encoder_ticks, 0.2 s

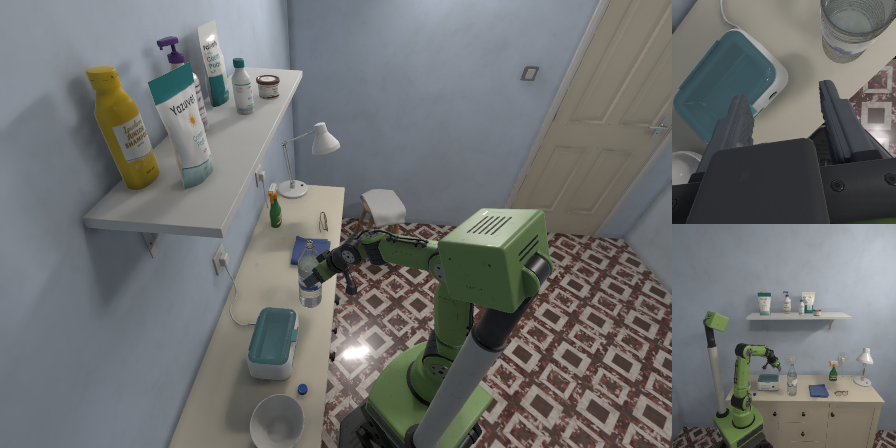R joints -22 5 -9 117 -5 25 9, 425 119 291, 51 18 -84, 16 -98 -12, 57. Torso joints 193. Camera -103 532 1081, 56 -52 -65, -65 -76 4
1793,2108,1941,3376,1992,2335,2156,57,193

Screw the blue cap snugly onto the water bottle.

1749,2146,1986,3367,1998,2424,2228,56,193
